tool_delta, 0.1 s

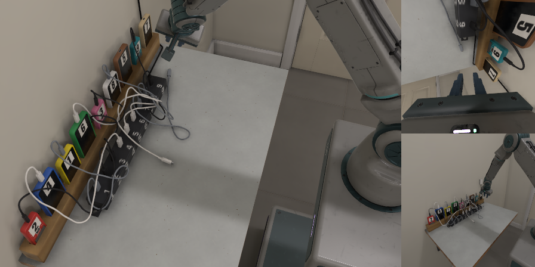R -73 755 852, -20 83 52, -93 -33 18, 23. Base. Camera 891, 0 81 58, 100 1 0

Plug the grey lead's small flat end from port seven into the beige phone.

R507500511500494484500 B500500500
